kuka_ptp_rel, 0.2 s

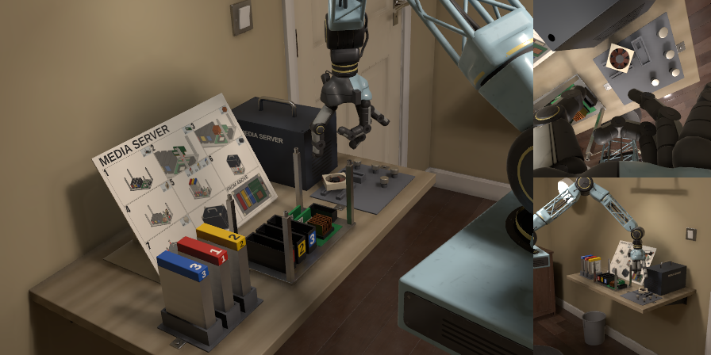R joints 8 47 -25 94 27 44 67, 710 -312 147, 1 0 -100, -38 -92 0, 73, tips 0 -76 176, 30 128 154, 0 20 178, -30 -25 119. Torso joints 570. Base. Camera -202 776 796, 66 -59 -46, -70 -71 -8

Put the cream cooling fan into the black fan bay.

PTP_REL {A1 -1.01, A2 0.54, A3 -2.15, A4 0.45, A5 3.41, A6 0.67, A7 9.14}
GRIP(72.8)
